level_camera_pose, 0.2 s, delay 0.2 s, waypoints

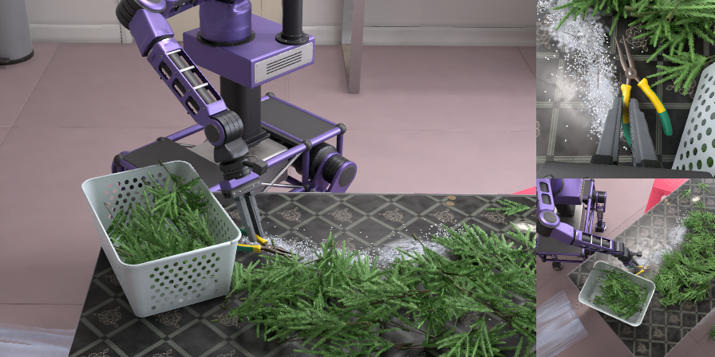R -24 1076 1559, 28 90 -32, -76 0 -65, 10. Camera 1118, 0 51 86, 100 0 0
R494769640528590468424500435010

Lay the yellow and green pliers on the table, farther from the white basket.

R495760641528590468424500434000
